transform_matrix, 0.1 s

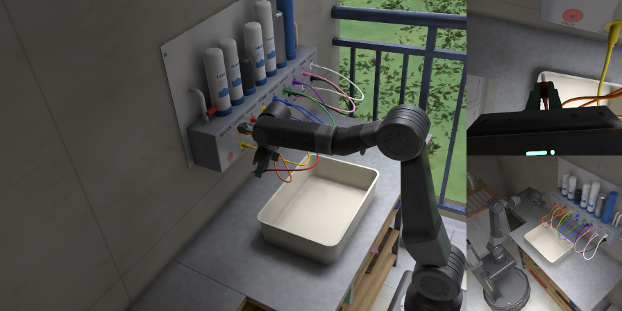R 620 -25 1119, 32 2 -95, 26 -96 6, 12. Base. Camera -32 890 1992, 52 -63 -58, -82 -55 -13
matrix: 0.911 0.263 0.318 0.620 0.270 -0.963 0.023 -0.025 0.312 0.065 -0.948 1.119; gripper: 0.012
base: 0.000 0.000 0.000

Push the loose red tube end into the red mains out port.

matrix: 0.886 0.071 0.458 0.650 0.077 -0.997 0.006 -0.040 0.457 0.030 -0.889 1.132; gripper: 0.000
